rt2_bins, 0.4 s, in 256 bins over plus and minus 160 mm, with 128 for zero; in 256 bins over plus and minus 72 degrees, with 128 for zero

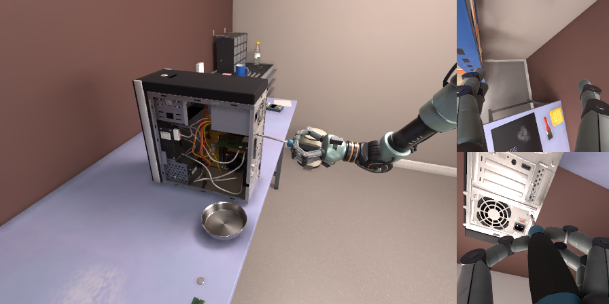R 282 -678 284, 100 3 4, -2 92 -39, 10, tips 0 -11 128, 12 21 130, -12 11 127. L 462 638 677, 47 49 -73, 88 -20 43, 126, tips 0 75 145, 12 -74 147, -12 -74 147. Camera 250 -22 631, 29 -80 -52, -94 -34 1

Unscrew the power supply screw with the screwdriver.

0 128 127 129 213 129 132 255 128 128 128 128 128 128 128 128 128 128 128 128 128 128 128 0 128 128 128 128 128 128 128 128 128
